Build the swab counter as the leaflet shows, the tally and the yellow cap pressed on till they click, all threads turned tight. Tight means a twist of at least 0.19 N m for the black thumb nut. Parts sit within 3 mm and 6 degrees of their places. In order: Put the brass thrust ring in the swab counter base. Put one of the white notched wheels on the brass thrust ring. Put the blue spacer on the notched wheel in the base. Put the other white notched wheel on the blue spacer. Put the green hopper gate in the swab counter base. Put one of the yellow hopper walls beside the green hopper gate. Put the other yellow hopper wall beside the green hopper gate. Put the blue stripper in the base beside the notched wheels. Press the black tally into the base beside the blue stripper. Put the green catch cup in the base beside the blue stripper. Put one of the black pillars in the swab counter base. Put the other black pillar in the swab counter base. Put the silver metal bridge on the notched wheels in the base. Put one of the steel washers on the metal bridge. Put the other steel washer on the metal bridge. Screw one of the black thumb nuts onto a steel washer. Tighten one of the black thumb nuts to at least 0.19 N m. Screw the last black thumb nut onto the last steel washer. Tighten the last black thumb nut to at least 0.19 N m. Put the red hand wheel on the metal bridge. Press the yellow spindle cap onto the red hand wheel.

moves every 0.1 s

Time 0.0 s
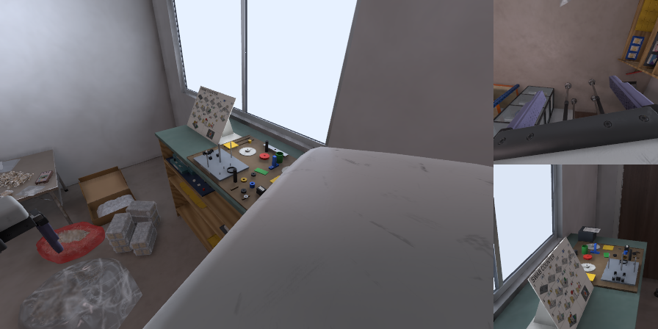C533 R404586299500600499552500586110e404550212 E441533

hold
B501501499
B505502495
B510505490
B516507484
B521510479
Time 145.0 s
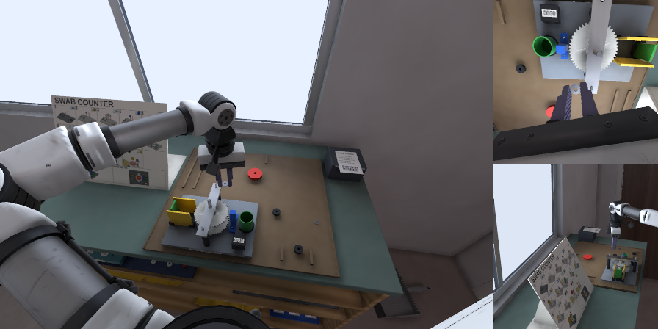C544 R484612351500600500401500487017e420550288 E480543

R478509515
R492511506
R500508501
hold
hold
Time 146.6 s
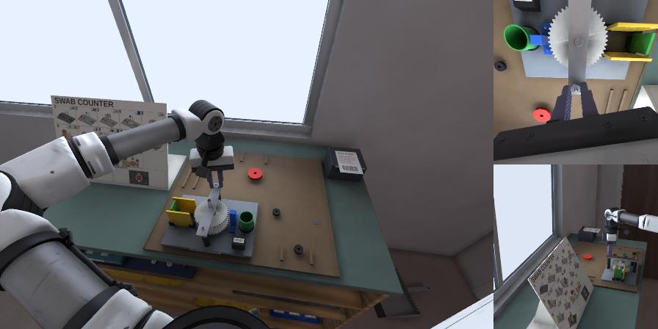C544 R478620355500600500401500488017e419554288 E480543

R500505500
R500505500
hold
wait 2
R500500500500500500503
hold
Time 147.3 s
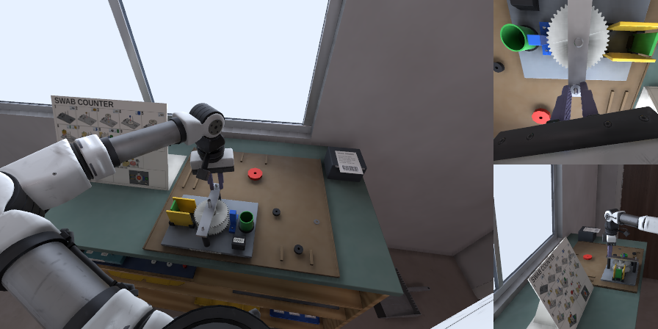C544 R479621355500600500401500488017e418555288 E480543

R501500500
R503500500
R501500500
R496500500
R495500499
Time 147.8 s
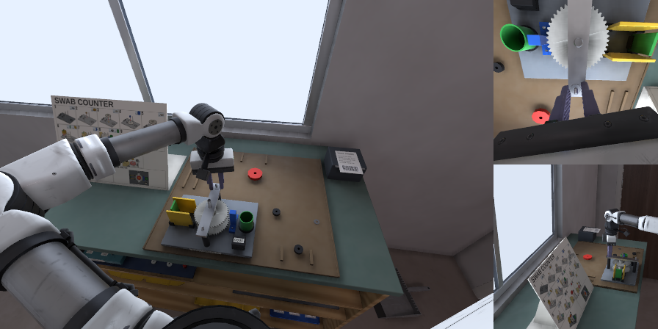C544 R478621355500600500401500488020e418555288 E480543

R498500500
R501500500500500500508
R502500501
R502500500
hold
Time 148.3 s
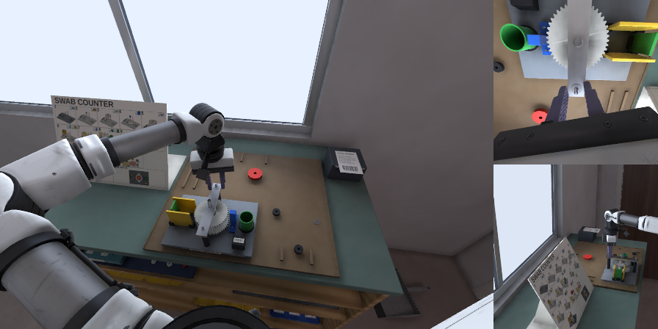C544 R478621355500600500401500488028e418555288 E480543

hold
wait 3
R500494500
R502488500500500500506
R513479498
R526474494
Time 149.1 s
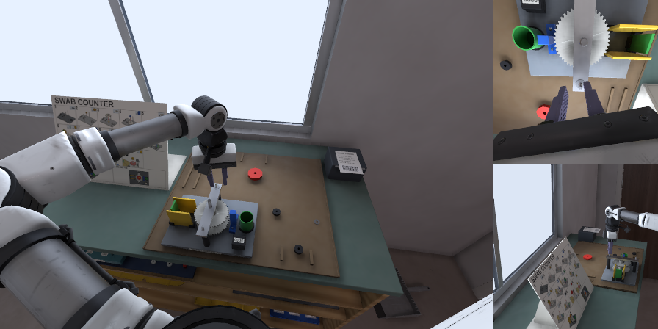C544 R482615354500600500401500488028e419552288 E480543

R540481491
R548492490
R552502490
R553506489
R553509488
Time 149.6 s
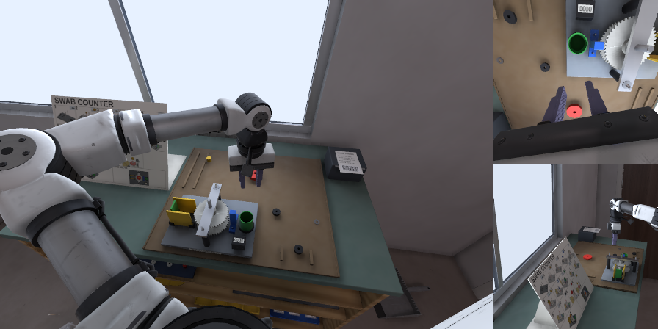C544 R506613349499600500401499488034e429547300 E480543

R551510489
R551512490
R551513490
R550515489e535507530
R550516490
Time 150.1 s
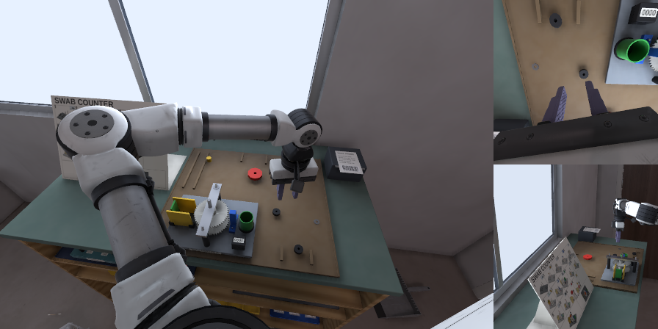C544 R532620343499600500401499488034e446547315 E480543

R549518490
R548520490
R542522491
R534522493
R523519496
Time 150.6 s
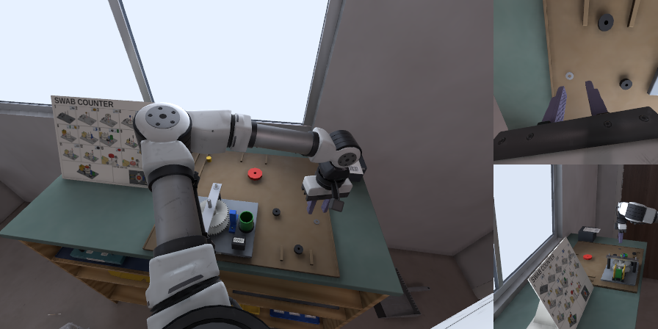C544 R553631339499600500401499488034e465552327 E480543

R513516497
R505510499
hold
hold
hold
R499507500499500499500
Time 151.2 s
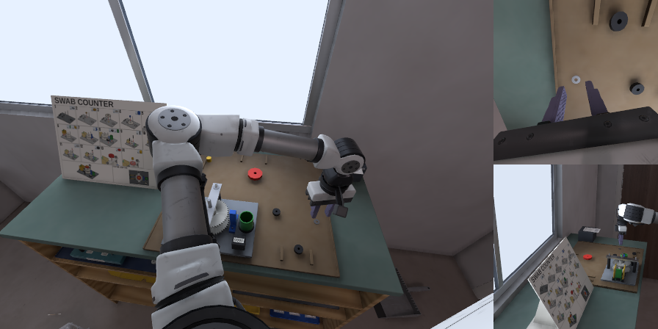C544 R556634339500600500401500488034e469555329 E480543

R499514500
R499521501
R500522501
R500518500500499500500
R500511500
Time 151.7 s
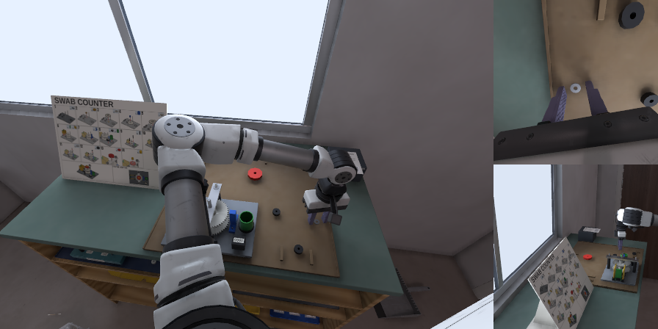C544 R555644339500600499401500487034e469560330 E480543

R500504500
hold
R500501500500500500483
hold
hold
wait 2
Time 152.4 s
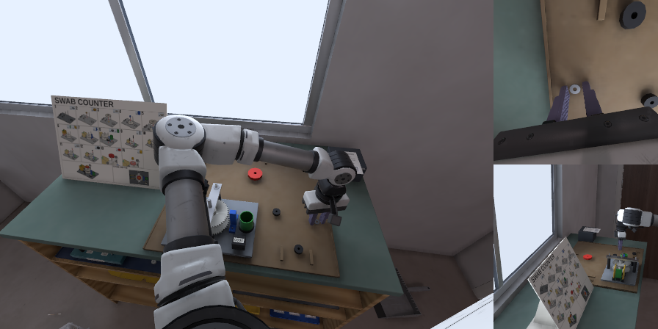C544 R555644339500600499401500487018e469560331 E480543

hold
R501501500500501500497
hold
R500501500500500500492
hold
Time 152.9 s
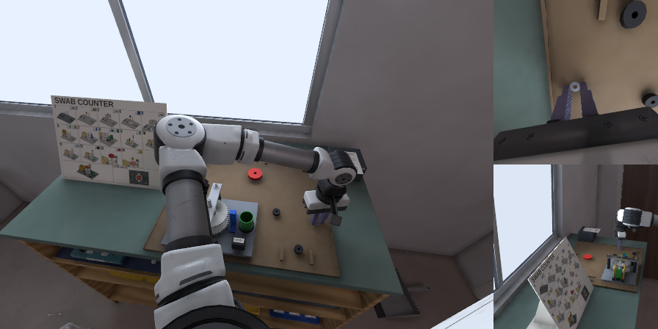C544 R555644339500600499401500488016e469560331 E480543

hold
R500498500
R500495500
R500492500
R499492500
hold
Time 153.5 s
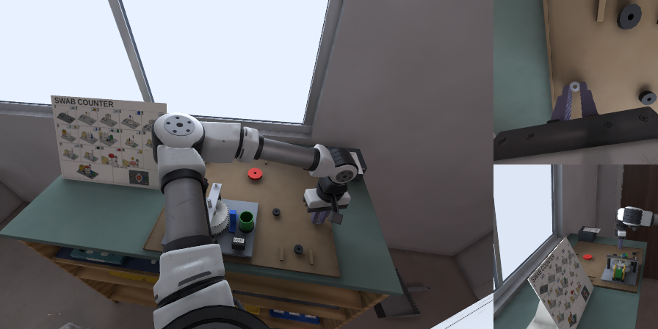C544 R555641339500600500401500488016e469559330 E480543

R500498500
hold
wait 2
R500494500
R498486499
R485474497
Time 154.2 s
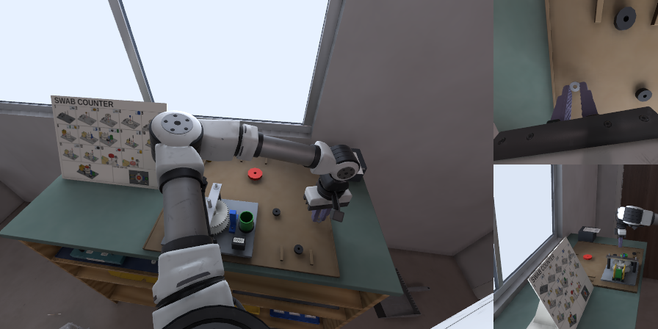C544 R555638339500600499401500488016e468557330 E480543

R471466494
R458467491
R452473488
R449479488e452490468
R448482488
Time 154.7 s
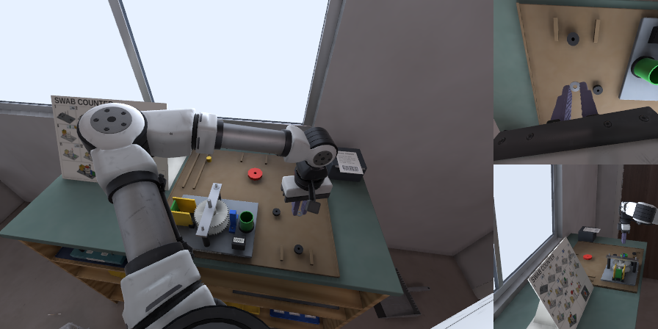C544 R535624334500600500401500488016e448548317 E480543

R447485488
R446486488
R445487488
R445488488
R446489488
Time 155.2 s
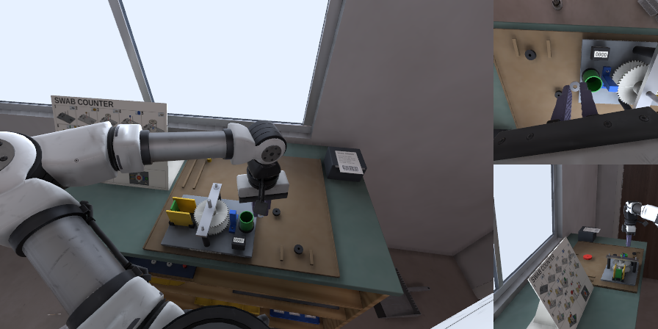C544 R507616328500600500401500488016e425546293 E480543

R446490488e468506445
R445492488e471509443
R445494488e476511443
R449499488500500501500
R457504490
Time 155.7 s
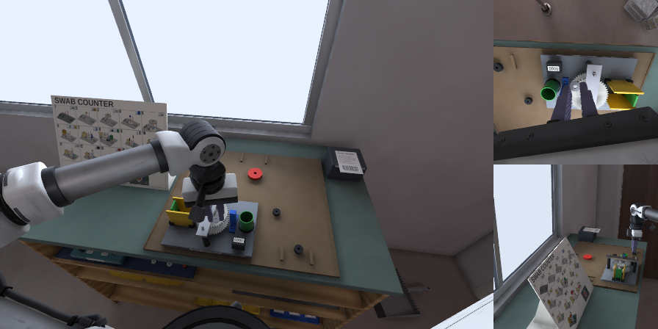C544 R480613322501600499401500488016e411550264 E480543

R474509494
R490511498
R499508500
hold
hold
hold
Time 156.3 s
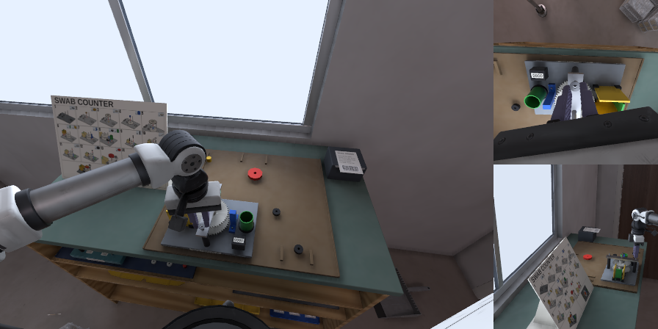C544 R473616320500600499401500488016e409553258 E480543

R500502501
R500505501
R500507500
R500507500
hold
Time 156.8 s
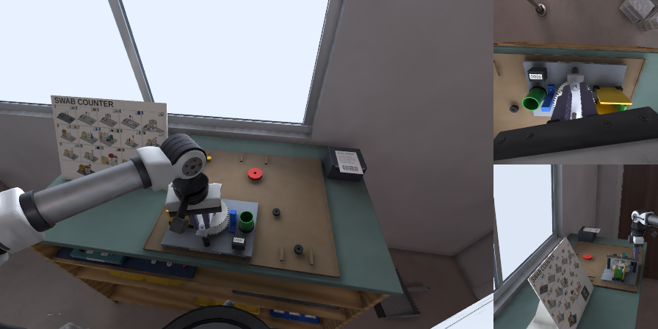C544 R473619320500600499401500488016e409554258 E480543

hold
R500500500
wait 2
R500502500
R500504500
R500505500
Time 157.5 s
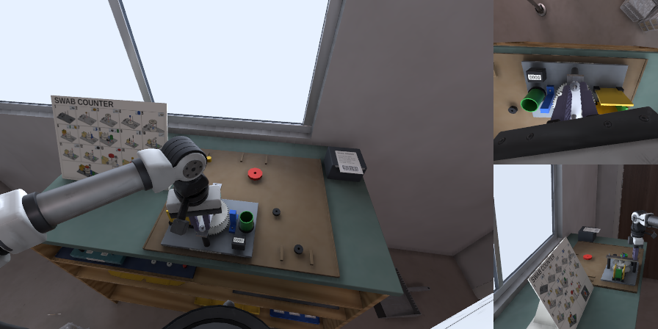C544 R473620320500600499401500488016e408554258 E480543

R500505500
hold
hold
hold
R500501500500501500510
R501501500500501500504
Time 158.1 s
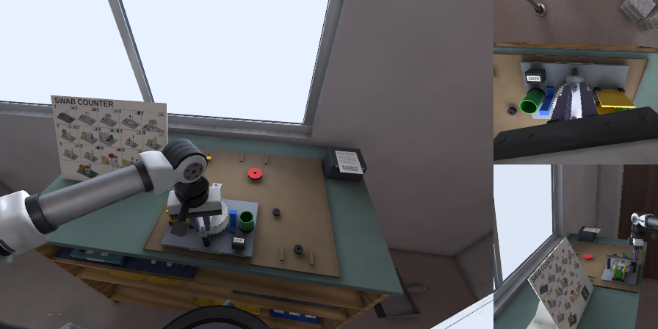C544 R473621320500600499401500488016e408555258 E480543

R502501500500500500500
R503500500
R500500500
R495500499
hold
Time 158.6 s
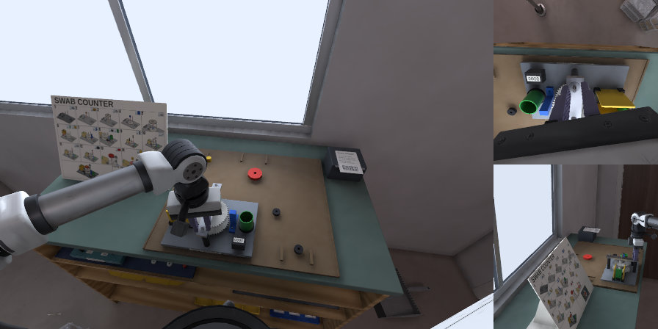C544 R473621320500600499401500488020e408555258 E480543

R499500500500500500508
R502500501
hold
R501500500
hold
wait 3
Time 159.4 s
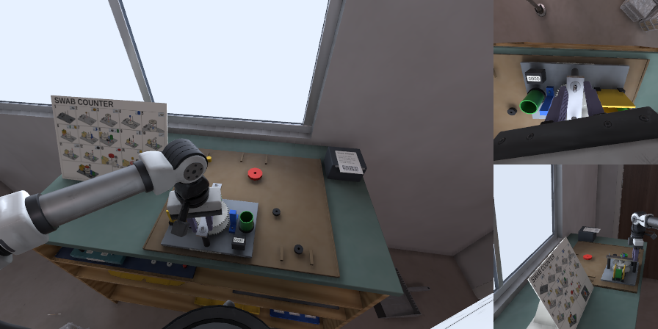C544 R473621320500600499401500488028e408555258 E480543

R500494500
R502487501500499500513
R512478506500494500500
R525474512500488500500
R538483519500483500500
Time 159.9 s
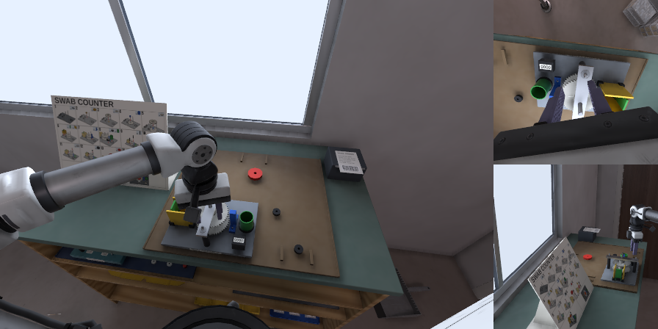C544 R480612324500600500403499477041e411549263 E480543

R545496523500482500500
R548507524500481500500e522500559
R548511524501481500500e523513560
R547516524500481499500
R546518524500481499500
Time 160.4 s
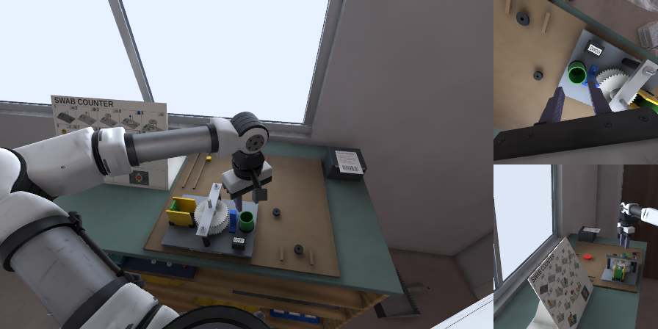C544 R504617336500600499416499446041e423548292 E480543

R545521523501481500500
R544523521501482500500
R538525519500483500500
R531525516500485499500
R520522510501489500500
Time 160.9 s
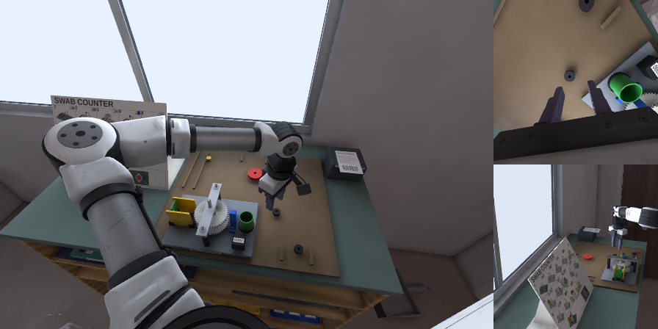C544 R523629345499600499435499424041e440551313 E480543

R511518505501493500500
R504510502501496500500
R501504501
hold
hold
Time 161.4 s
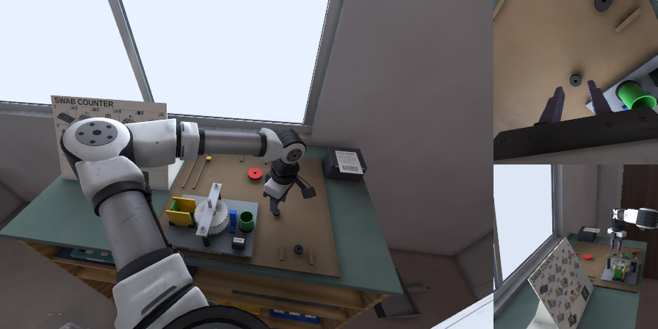C544 R525633346499600500439500421041e443553316 E480543

R499507500499500499500e498508501
R499514500e498513502
R499521500
R501522500
R500518500
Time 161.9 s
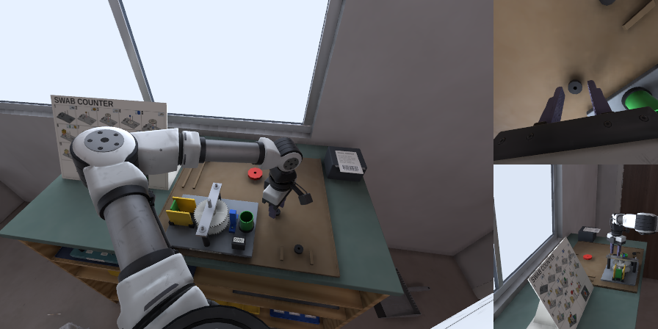C544 R525641346500600499439499421041e443557317 E480543

R500511500
R500505500
hold
R500500500
R499500500500500500492
hold
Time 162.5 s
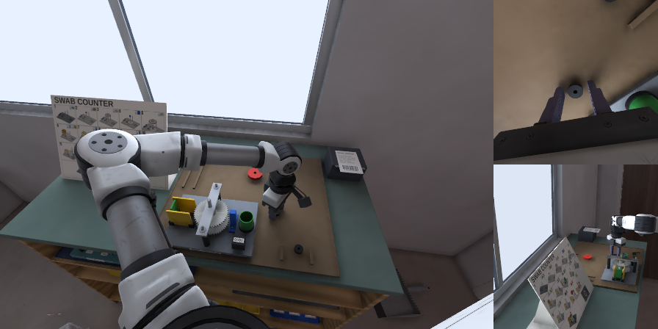C544 R525643346500600499439499421041e443559317 E480543

R500500500
hold
hold
R500500500500500500492
hold
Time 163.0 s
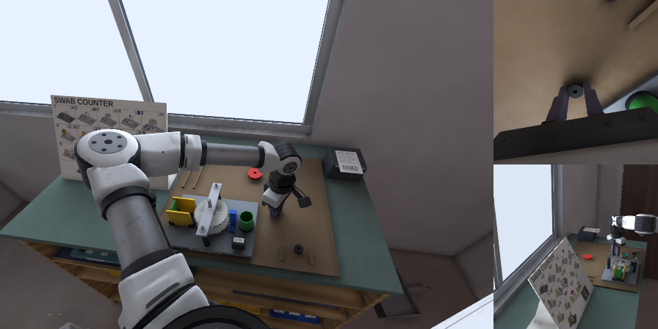C544 R525643346500600499439499421025e443559317 E480543

R500500500500500500492
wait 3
R500500500500500500492
hold
hold
R500494500
R499486500500499500500
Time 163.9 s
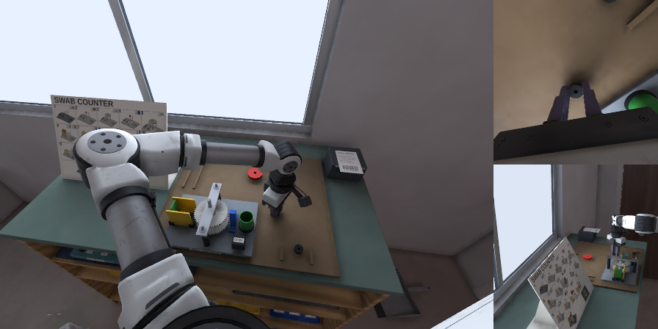C544 R525641346500600499439499421023e443559317 E480543

R492472502500493500500
R484463503500486500500
R474461505500482500500
R466465506500481500500
R461470507499481500500
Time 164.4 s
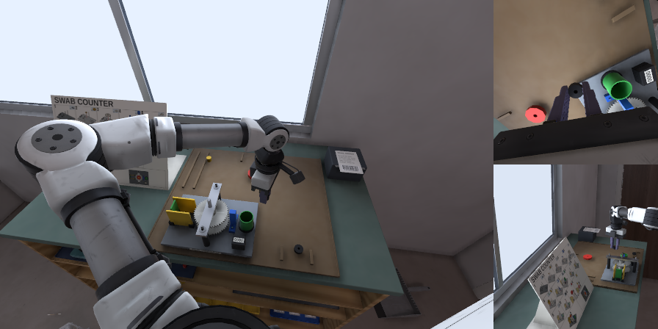C544 R513624349500600500462500408023e436549308 E480543

R459474507499481500500
R457477508500481500500e478492471
R455480508500482500500e476507474
R454482508500482500500e477510475
R454486508500481500500
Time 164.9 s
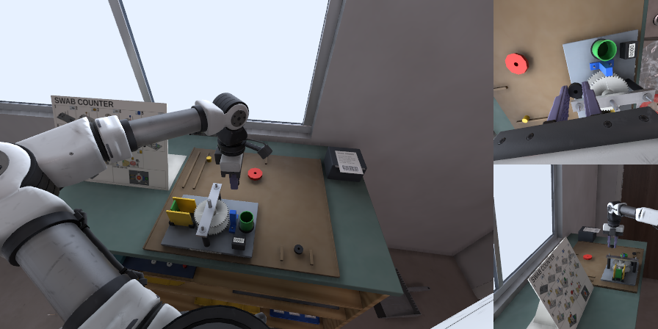C544 R491614352501600499494499400023e424548294 E480543

R457492508500483500500
R463499507500485500500
R478507504500491501500
R492510502
R500508500
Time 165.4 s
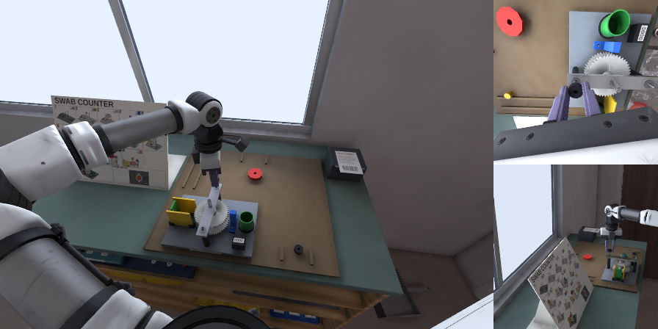C544 R478615355500600500512499401023e420548286 E480543

hold
hold
hold
R501503501
R501506501
R500507500
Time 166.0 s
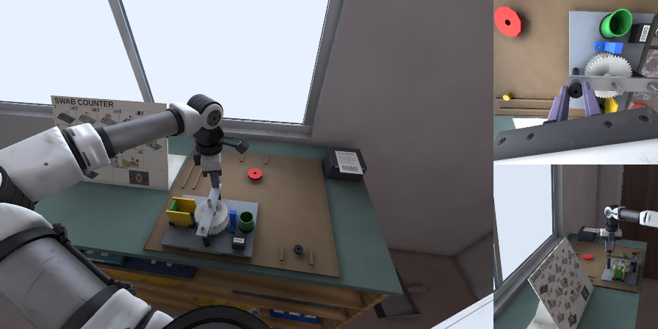C544 R478616355500600500512500401023e420549287 E480543

R500507500
hold
hold
hold
R500503500500499499500
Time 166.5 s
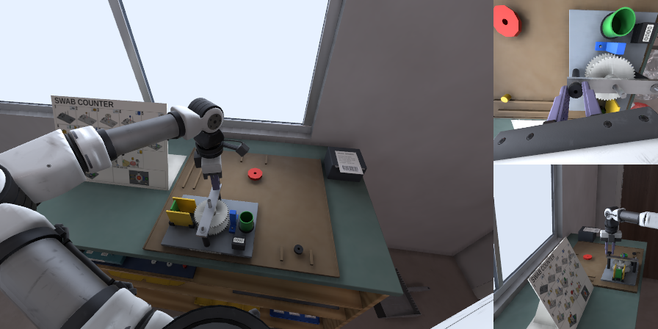C544 R478618355501600500512500401023e420550287 E480543

R500506500
hold
hold
R500503501500522500500
R500503500500543500500
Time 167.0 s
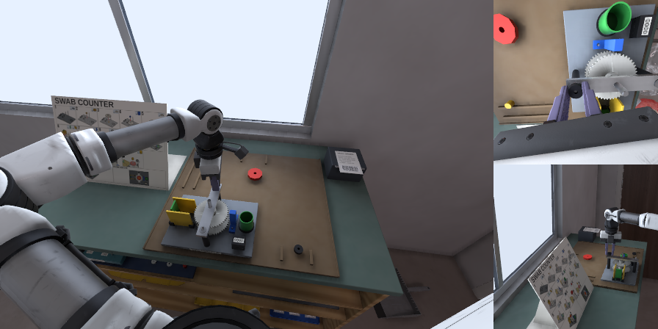C543 R478619355501600499493499400022e419551287 E480543

R500503500500554500500e497516503
R500503500500555500500
R500503500500556500500
R500503501500556500500
R500503501500556500500
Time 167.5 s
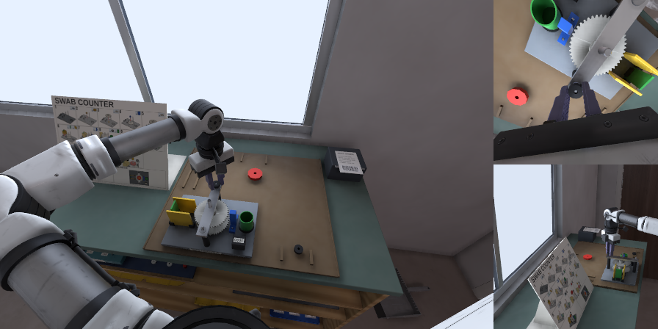C543 R478619355500600498414499448022e418557289 E480543

R500503501501556500500
R501503501501556500500e499512502
R501503500500555500500
R501503500500555500500
R501503500500556500500
